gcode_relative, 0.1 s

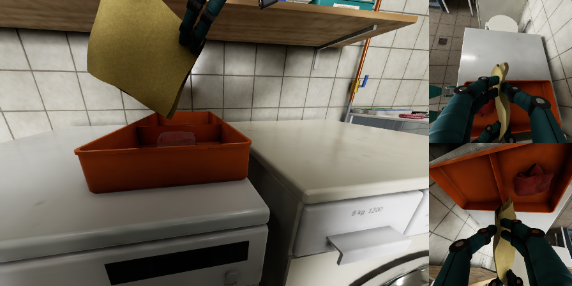R 496 -29 218, 33 55 -77, -94 20 -27, 5, tips 0 -15 147, 12 8 148, -12 7 148. L 491 63 286, 15 57 -81, 99 -9 12, 0, tips 0 8 143, 12 -8 146, -12 -8 146. Base. Head -10 18. Camera 190 -16 119, 94 -16 -31, -17 -99 0

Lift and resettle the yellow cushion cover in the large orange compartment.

T1 G91 G1 X0.0 Y0.0 Z0.0 A0.0 B0.0 C0.0 S0.0
T1 M100 (thumb) 0.0 3.7 -2.4
T1 M100 (index) 0.0 -3.1 -2.2
T1 M100 (middle) 0.0 -2.6 -1.6
